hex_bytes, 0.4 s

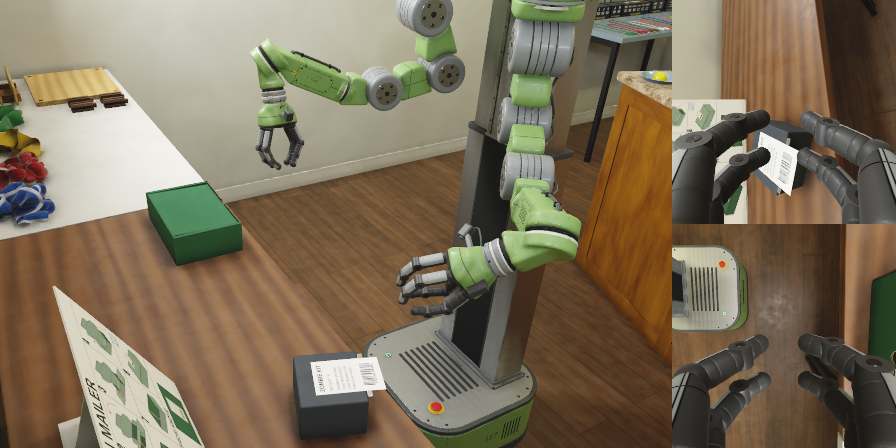R -116 644 1424, 13 97 -23, -87 0 -50, 24, tips 19 -20 147, 18 20 146, -18 20 146, -18 -20 146. L 147 629 855, -79 59 16, 61 75 25, 24, tips 18 20 147, 18 -20 147, -18 -19 146, -18 20 147. Base. Camera 800, 2 50 87, 100 -3 0

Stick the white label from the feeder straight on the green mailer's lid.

804801801800800800CEC8008008008008008008008008008008008004C27B5767A1663EA06CFE800800800800800800800800800800800800800800800
